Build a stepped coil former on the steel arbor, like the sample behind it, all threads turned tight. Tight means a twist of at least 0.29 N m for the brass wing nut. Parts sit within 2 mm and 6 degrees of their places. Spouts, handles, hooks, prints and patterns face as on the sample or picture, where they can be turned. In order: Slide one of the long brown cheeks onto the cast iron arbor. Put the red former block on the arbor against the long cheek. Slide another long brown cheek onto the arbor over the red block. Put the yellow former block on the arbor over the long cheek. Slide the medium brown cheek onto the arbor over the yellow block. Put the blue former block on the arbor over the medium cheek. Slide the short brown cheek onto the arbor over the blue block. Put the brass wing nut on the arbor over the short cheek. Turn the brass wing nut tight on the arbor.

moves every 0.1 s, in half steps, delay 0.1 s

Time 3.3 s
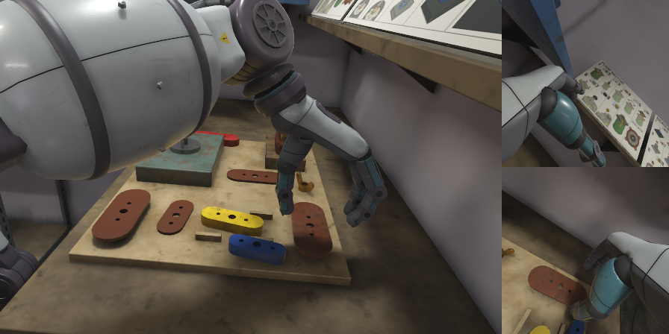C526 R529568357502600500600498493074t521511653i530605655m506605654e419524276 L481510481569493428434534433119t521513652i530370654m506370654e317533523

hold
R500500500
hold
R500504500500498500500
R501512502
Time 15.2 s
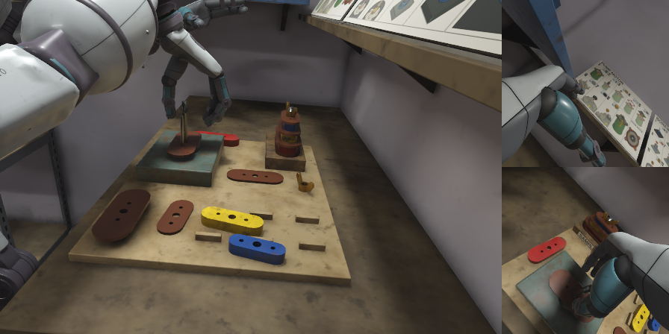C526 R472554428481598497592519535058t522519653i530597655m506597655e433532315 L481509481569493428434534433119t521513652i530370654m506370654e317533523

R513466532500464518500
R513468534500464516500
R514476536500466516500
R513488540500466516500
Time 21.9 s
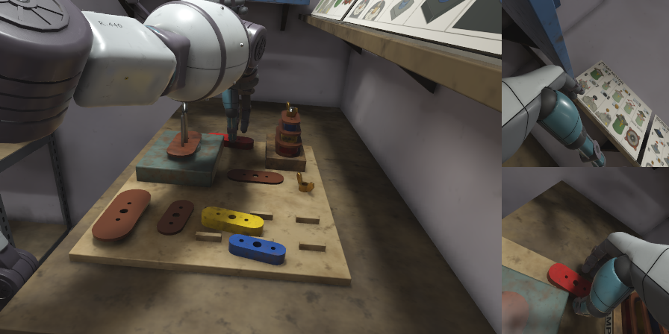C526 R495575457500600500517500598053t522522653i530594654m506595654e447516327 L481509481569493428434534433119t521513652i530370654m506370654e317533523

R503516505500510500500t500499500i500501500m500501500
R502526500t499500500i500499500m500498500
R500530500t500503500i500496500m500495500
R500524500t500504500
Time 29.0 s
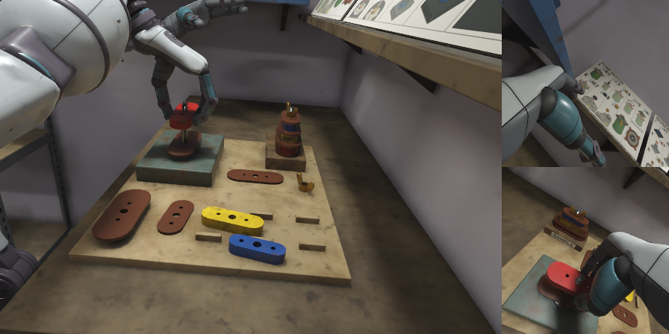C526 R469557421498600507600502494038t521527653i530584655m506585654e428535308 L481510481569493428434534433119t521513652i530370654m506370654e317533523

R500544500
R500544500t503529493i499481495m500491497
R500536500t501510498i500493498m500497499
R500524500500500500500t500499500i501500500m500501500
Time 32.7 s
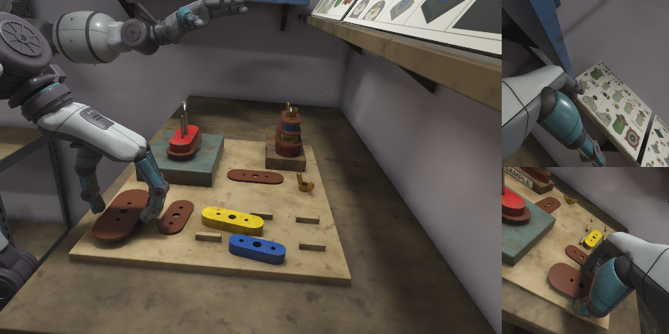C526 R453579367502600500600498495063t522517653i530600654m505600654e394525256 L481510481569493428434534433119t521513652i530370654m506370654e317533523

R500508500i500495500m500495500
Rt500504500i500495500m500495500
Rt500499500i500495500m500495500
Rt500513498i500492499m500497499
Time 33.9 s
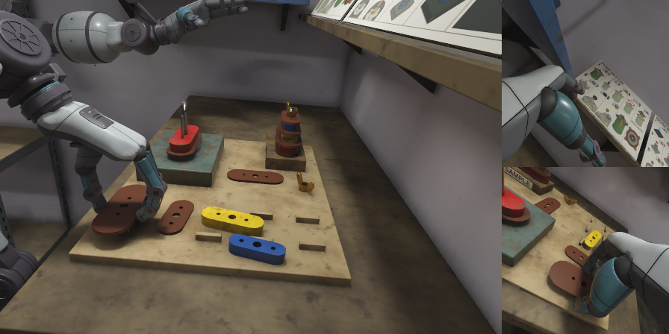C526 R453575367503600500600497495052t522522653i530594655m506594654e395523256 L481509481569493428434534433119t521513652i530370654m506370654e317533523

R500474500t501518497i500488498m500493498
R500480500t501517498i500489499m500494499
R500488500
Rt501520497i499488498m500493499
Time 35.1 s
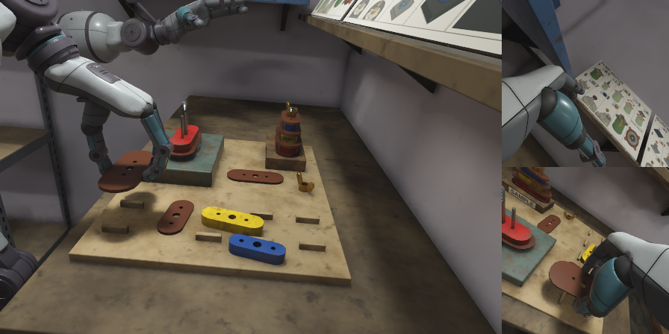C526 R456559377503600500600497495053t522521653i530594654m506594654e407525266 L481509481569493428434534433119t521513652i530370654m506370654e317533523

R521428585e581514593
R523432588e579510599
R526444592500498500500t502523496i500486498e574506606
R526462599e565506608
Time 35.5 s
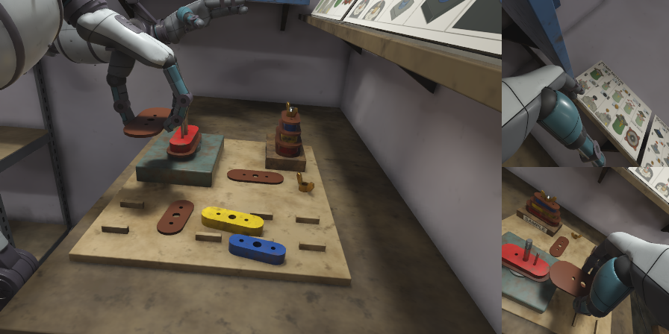C526 R461545396502600501600498495052t522521653i530594654m506594654e424527286 L481509481569493428434534433119t521513652i530370654m506370654e317533523

R527480605e555508607
R527492605502500499500e545506605
R523502594e532506590
R519506578e522506571
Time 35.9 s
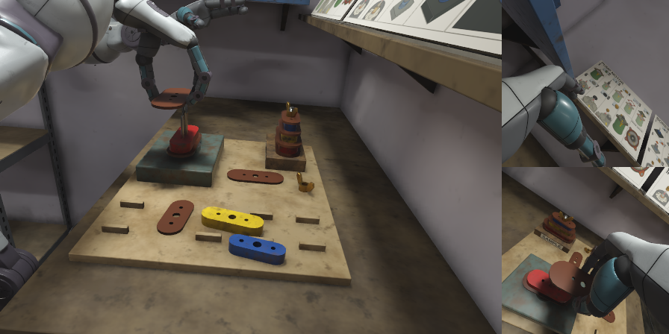C526 R466543417502600502600498496053t522521653i530594655m506594654e434528308 L481510481569493428434534433119t521513652i530370654m506370654e317533523

R514510553t502522496e510504544
R508518529e502506519
R502514509
hold
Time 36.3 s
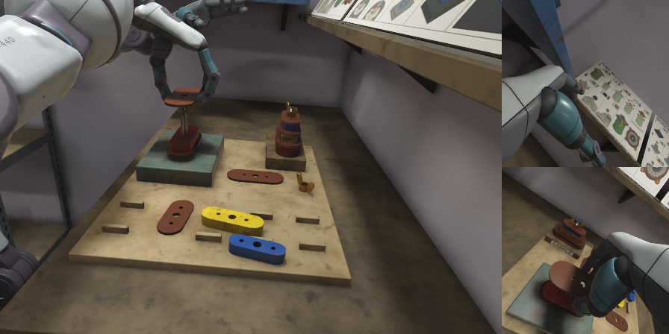C526 R468546425502600502600498496053t522521653i530594655m506594654e435529315 L481510481569493428434534433119t521513652i530370654m506370654e317533523

hold
R500500500
R500502500
R500504498
R500506498
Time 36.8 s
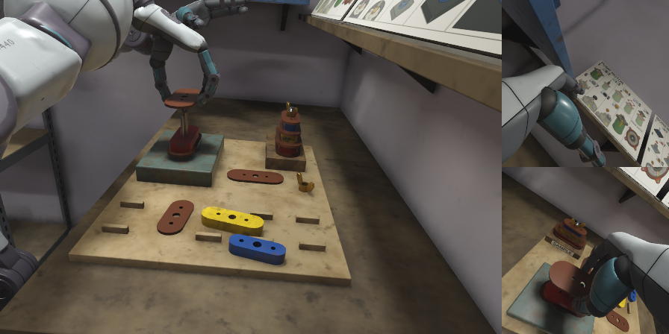C526 R468546425503600502600497496053t522521653i530594655m506594654e435529315 L481510481569493428434534433119t521513652i530370654m506370654e317533523

R500510498
R500512500
R500510500
hold
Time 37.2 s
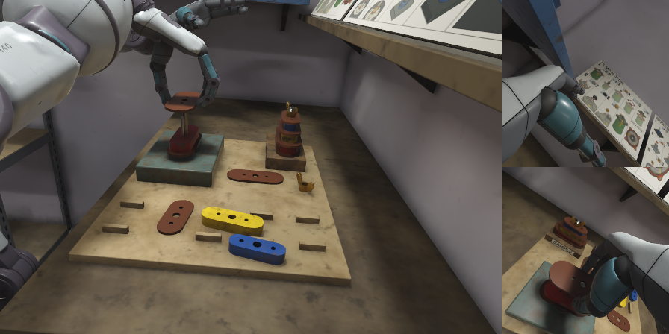C526 R468548425503600502600498496053t522521653i530594655m506594654e434530314 L481510481569493428434534433119t521513652i530370654m506370654e317533523

hold
hold
R500512500
R500522500
R500530500
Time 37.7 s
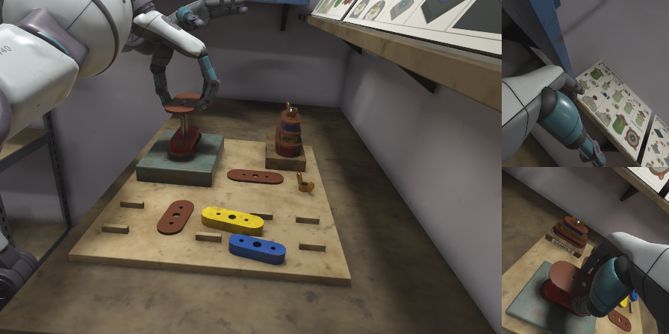C526 R468550425503600502600498496053t522521653i530594655m506594654e433531314 L481509481569493428434534433119t521513652i530370654m506370654e317533523

R500528500
R498534500
R500540500e490508489
R500544500e490508489
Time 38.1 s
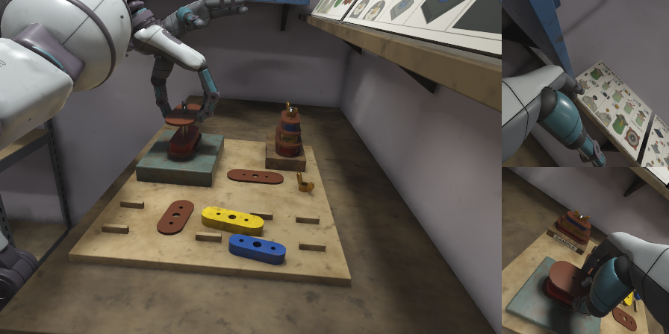C526 R468557425502600502600498496053t522521653i530594655m506594654e431533313 L481510481569493428434534433119t521513652i530370654m506370654e317533523

R500542500t501516497i500490498m500495499
R498536500t500506500i500497500m500498500
R500524500t500499500i500501500m500501500
R500510500
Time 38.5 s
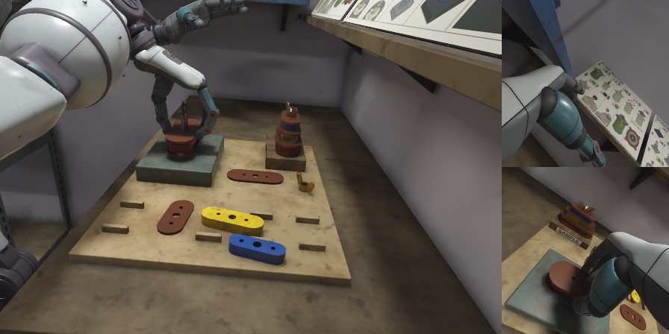C526 R468565424502600502600498496054t522520653i530594655m506595655e428535311 L481510481569493428434534433119t521513652i530370654m506370654e317533523

Rt500501500i500499500
Rt499503500
R500502500t499508499i500496499m500498499
Rt500508499i500496499
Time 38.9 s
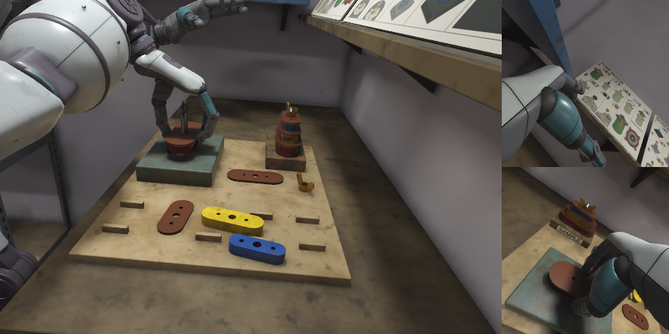C526 R468566424503600502600497496056t522519654i530595655m506596654e428535311 L481510481569493428434534433119t521513652i530370654m506370654e317533523

R500500500t501502500i500499500m500499500
Rt501498500i500501500m500500501
Rm500501500
R500498500t500498500i500501500m500501500
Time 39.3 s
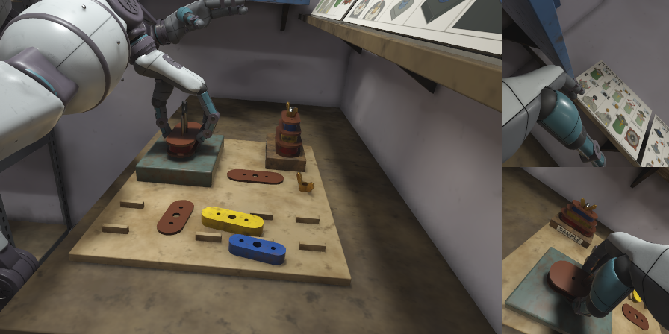C526 R468566424503600502600497496057t522519653i530596654m506596655e428535311 L481510481569493428434534433119t521513652i530370654m506370654e317533523

R500486500t500498500i500502500m500502500
R500470500t500496500i500504500m500504500
R500446498500506498500t500496500i500505500m500505500e518486510
R503428495503512497500t499503500i500498500m500498500e521484515
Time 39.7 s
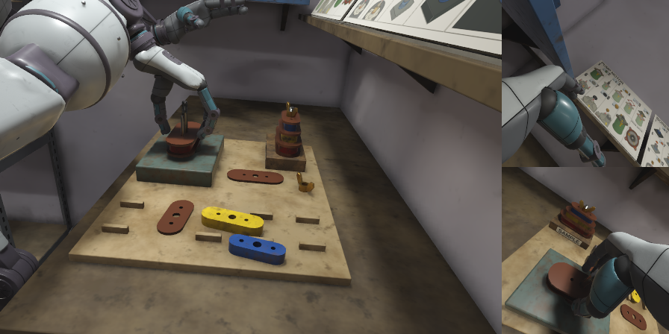C526 R468560424503600502600497494065t522515653i530600654m506600654e430534312 L481510481569493428434534433119t521513652i530370654m506370654e317533523

R510424484505522497500t499506500i500495500m500495500e515488514
R518436469509530498500e506496508
R525458455509534496500t500505500i500495500m500495500e497502495
R529482445509536496500t500504500i500496500m500496500e492502482
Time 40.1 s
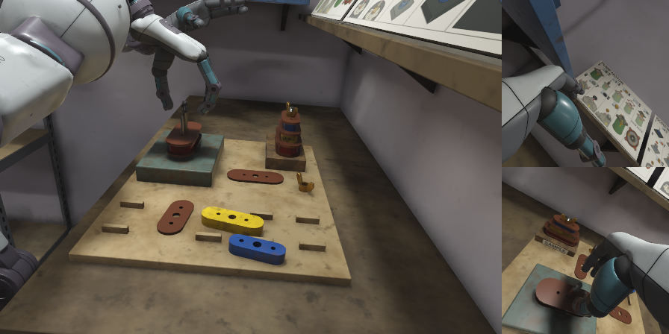C526 R471547420506600507597496478055t521520653i530595654m506595654e431533313 L481510481569493428434534433119t521513652i530370654m506370654e317533524

R534494444508536494500t500504500m500497500e517466461
R534498444508536494500t500507499i500495500m500498500e548424444
R536500443509536496500t500501500i500499500m500499500e557406440
R534502442509536496500e545416447
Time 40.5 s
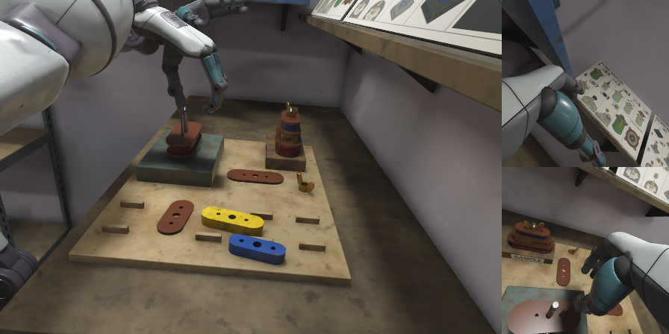C526 R478545409513599511588494453044t521527653i530590654m506591654e438521303 L481509481569493428434534433119t521513652i530370654m506370654e317533523

R532500442509536496500e533428454
R531500446509534496500e524438460
R531508448509534498500e514454466
R528514451509536498500e508468473
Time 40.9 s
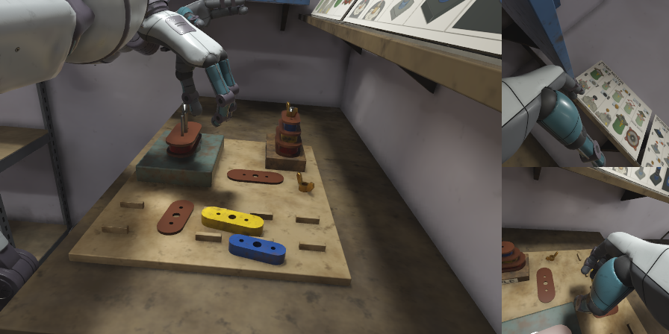C526 R485546397519597514573495432046t521525653i530591654m506591654e443508294 L481509481569493428434534433119t521513652i530370654m506370654e317533523

R528524453509536496500e501482478
R525530456509534496500e496494483
R524538458509534496500e491506488
R521546462509536496500e487516493
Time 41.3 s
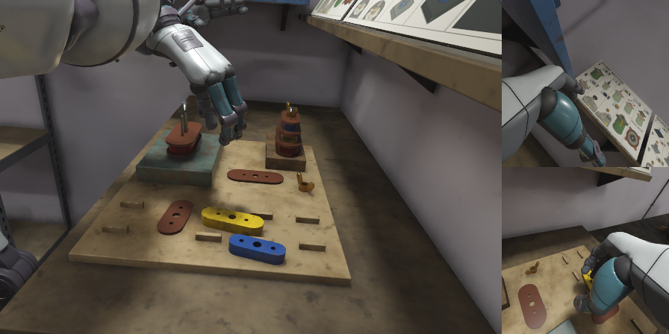C526 R492552386526595515551500414046t521525653i530591654m506591654e442506290 L481510481569493428434534433119t521513652i530370654m506370654e317533523

R521550464510536494500e484526498
R518550465510534494500e480532499
R518554469507532496500e477536501
R517552473505526497500e478532505
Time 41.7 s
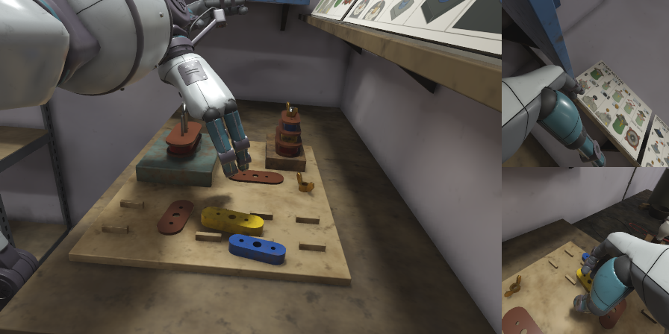C526 R496562380533593515530504405046t521525653i530591654m506591654e438512290 L481510481569493428434534433119t521513652i530370654m506370654e317533523

R510546484503516497500e485524505
R502536492502508499500e489516502
R500520500
hold
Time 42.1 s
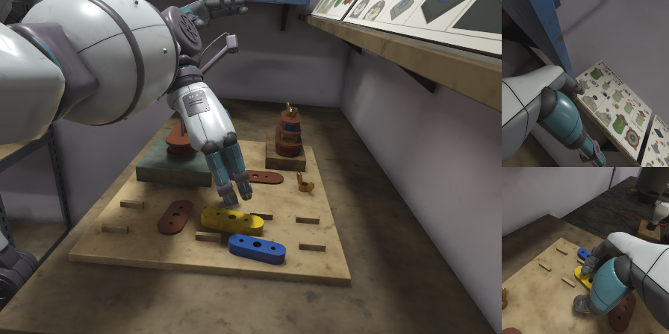C526 R497570376535593513520506402046t521525653i530591654m506591654e436516290 L481510481569493428434534433119t521513652i530370654m506370654e317533523

hold
hold
R500510500
R502518500
R502522500
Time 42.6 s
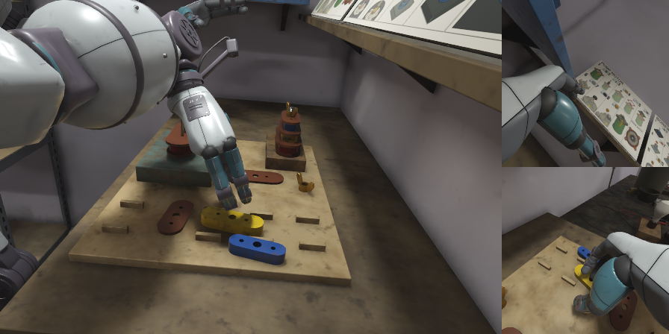C526 R498572377535593513520506402046t521525653i530591654m506591654e435517291 L481509481569493428434534433119t521513652i530370654m506370654e317533523

R502518500
R500512500
hold
hold
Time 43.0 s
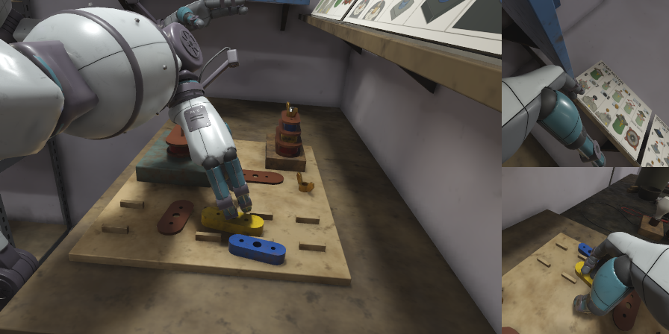C526 R498575376535593513520506402046t521525653i530591654m506591654e435518291 L481510481569493428434534433119t521513652i530370654m506370654e317533523

hold
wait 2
R503504503m500500501
R504504507
R507502512
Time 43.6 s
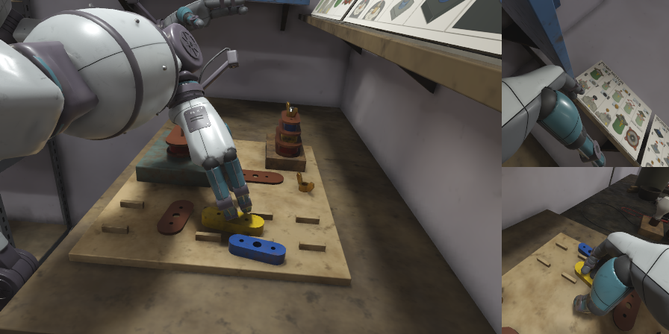C526 R498575377535593513520506402046t521525653i530591654m506592655e435518292 L481509481569493428434534433119t521513652i530370654m506370654e317533523

R511504515
R509504512
hold
R503502505m500498500
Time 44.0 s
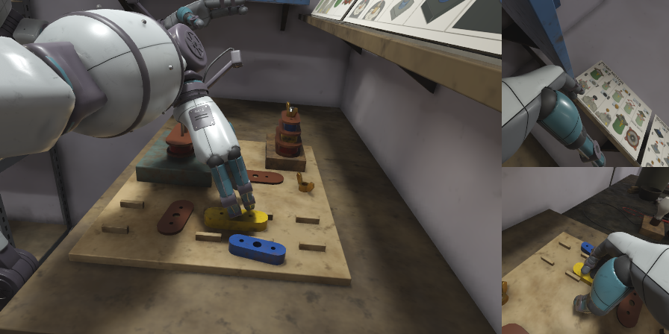C526 R499575379535593512520505402047t521525653i530591654m506593655e436518294 L481510481569493428434534433119t521513652i530370654m506370654e317533523

hold
Rm500497500
R502494500500500500500
R502484500500502502500m500496499
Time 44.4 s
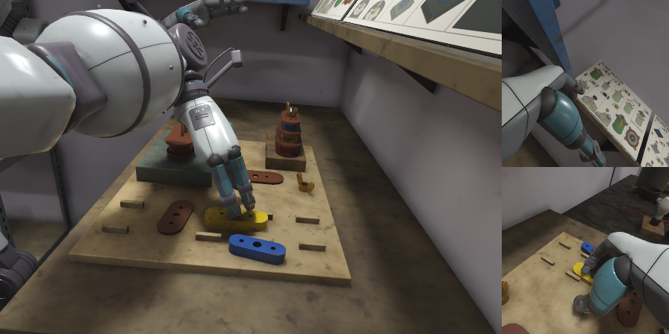C526 R499575379535593512520505402047t521525653i530591654m506592655e436518294 L481510481569493428434534433119t521513652i530370654m506370654e317533523

R503478497501504506500
R504478493499508514500m500500499e526468504
R506482485497514520500m500501500e552426504
R507482481494518525500m500502500e564402509
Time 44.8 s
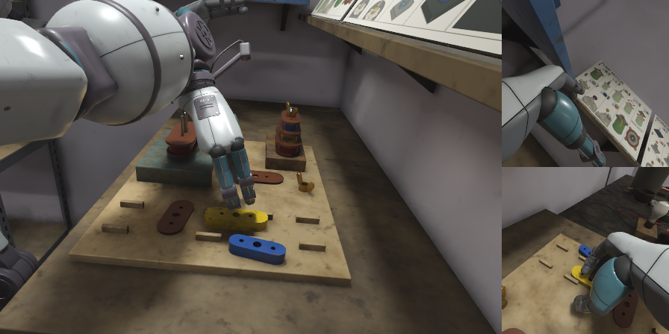C526 R500571377528596509513506401046t521525653i530591654m506590654e441511295 L481509481569493428434534433119t521513652i530370654m506370654e317533523

R507488477493520529500e556408513
R508492475495520532500e545424517
R506500475495520530500e535442517
R506506477494518525500e525460518
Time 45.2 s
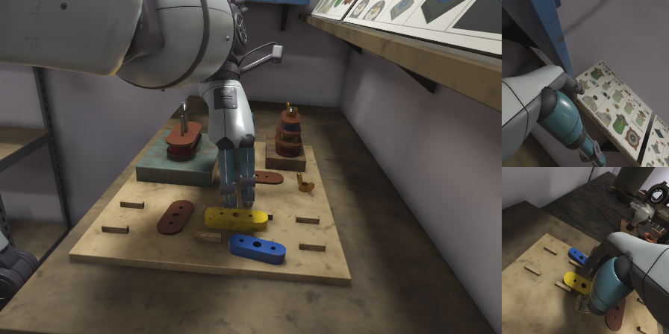C526 R500569372509600503498503400046t521525653i530591654m506591654e451495297 L481510481569493428434534433119t521513652i530370654m506370654e317533523

R502518484495512519500e516478518
R502524490497506512500e509488512
R501522496e504494507
Re501496502
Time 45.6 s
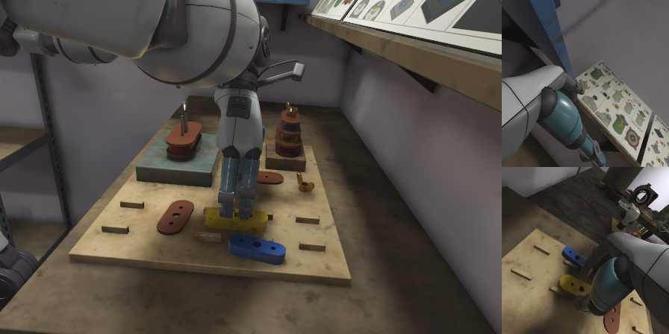C526 R500574370500600500492500400046t521525653i530591654m506591654e453492300 L481510481569493428434534433119t521513652i530370654m506370654e317533523

hold
hold
R500502500
hold
R500502500t500502500i500499500m500499500
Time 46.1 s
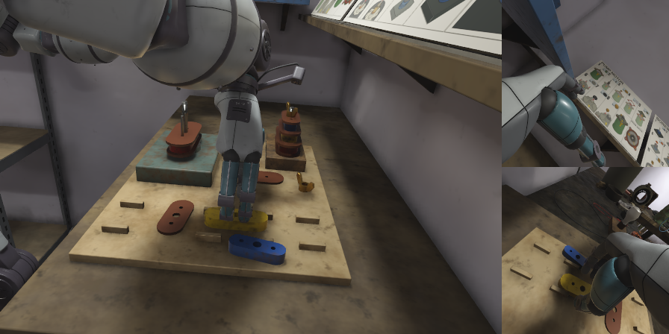C526 R500574370500600500492500400046t521525653i530591654m506591654e453492300 L481510481569493428434534433119t521513652i530370654m506370654e317533523

R499508498500498500500t500503499m501500500
R499514496500494500500t501508499i500496500m500498500
R499520496t500501500i499500500m500501500
R500524498t500505499i500497499m500498500
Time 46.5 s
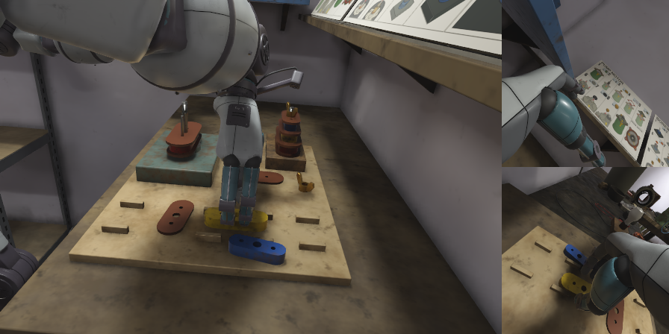C526 R500576369500600500495500400039t522530653i530588654m506590654e453493300 L481509481569493428434534433119t521513652i530370654m506370654e317533523

R500526500t500499500i500499500m500499500
R500522500t500498500i500496500m500496500
R500512500m500496501
Rt500498501i500496501m500496501
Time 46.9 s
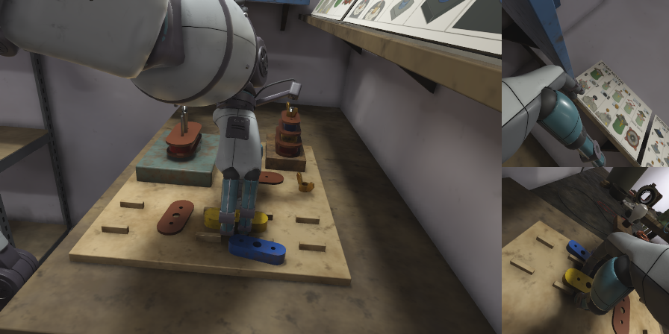C526 R500580369500600500495500400038t522529653i530586654m506587654e452495301 L481509481569493428434534433119t521513652i530370654m506370654e317533523

Ri500496500m500495500
Ri500495500m500494500
R500500502t500499500i500493500m500494500
R500496502m500499500
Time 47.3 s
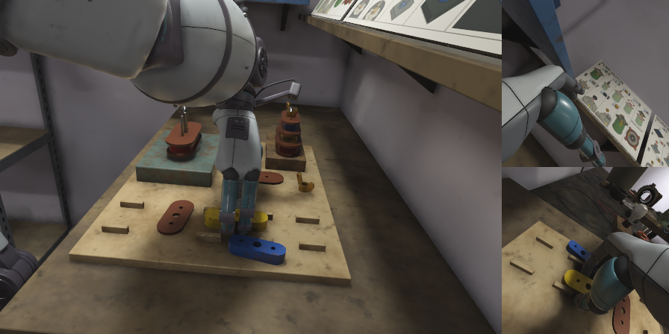C526 R500580369500600500495500400035t521527653i530582655m506582655e452495301 L481510481569493428434534433119t521513652i530370654m506370654e317533523

R500488502t501514497i500492497m500496498
R500480502t502529493i500484494m500491496
R500472502t504538488i499477491m500488495e505482495
R500470502e507478496
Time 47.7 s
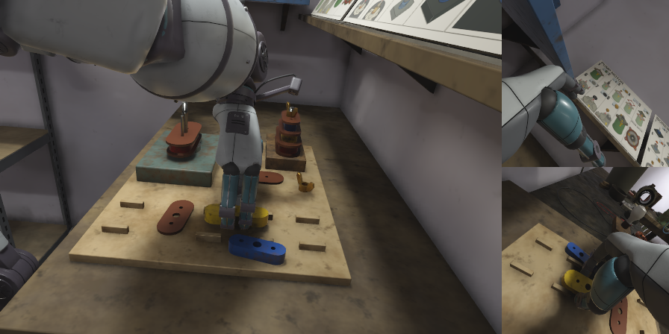C526 R500577369500600500495500400030t521530653i530581655m506581654e453493300 L481509481569493428434534433119t521513652i530370654m506370654e317533523

R502472500t504537488i499475491m501486495e507476496
R500478500e509476498
Rm501487495
hold
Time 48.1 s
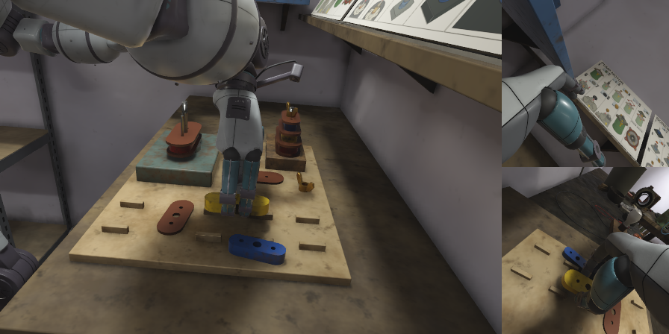C526 R500572369500600500495500400030t521530653i529580654m506581654e454489299 L481510481569493428434534433119t521513652i530370654m506370654e317533523

hold
hold
R499488504500496500500e508476500
R496476509500492500500e516452502
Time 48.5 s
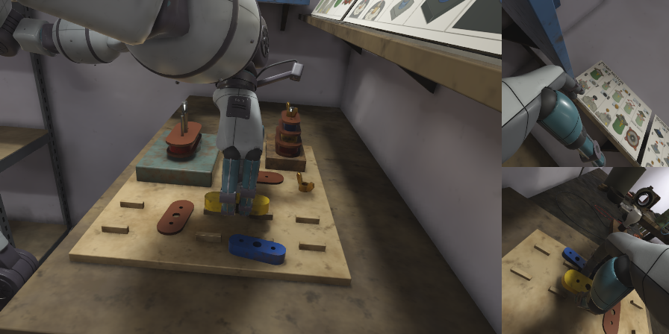C526 R500571369500600500497500400030t521530653i529580654m506581654e455487299 L481510481569493428434534433119t521513652i530370654m506370654e317533523

R492466519502484500500e521436507
R483468529501476502500e520436511
R479466536501468502500e518448512
R478464542500464502500e512462511
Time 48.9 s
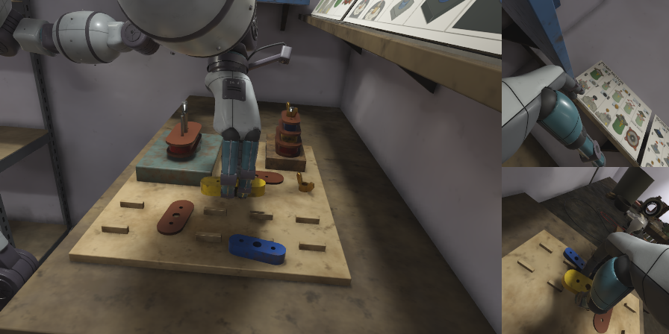C526 R497565375500600501512501401030t521530653i529580654m506581654e459475301 L481510481569493428434534433119t521513652i530370654m506370654e317533523

R478464542500464502500e510470511
R478462542501464502500e508468508
R478464542501464502500e508468508
R477462544502464500500
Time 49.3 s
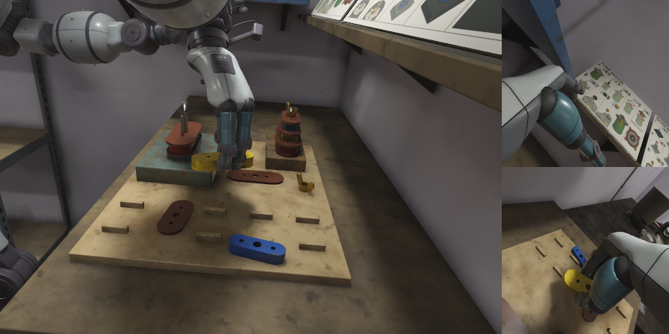C526 R492557383498600501538501407030t521530653i529580654m506581654e461468303 L481510481569493428434534433119t521513652i530370654m506370654e317533523

R477462544502464500500
R477464544501462502500
R478464542501462502500
R476464542502464500500t503537487i500476491e506464510
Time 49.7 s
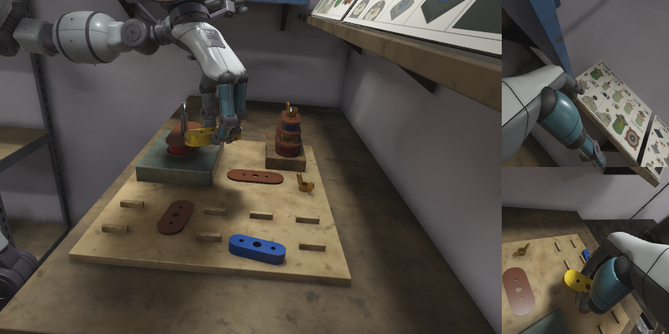C526 R488550393497600501562503421030t521530653i529580654m506581654e462462305 L481509481569493428434534433119t521513652i530370654m506370654e317533523

R476464542502464500500e505462512
R477466546501464502500e505468512
R476472548501464502500e505474514
R474478547502464500500
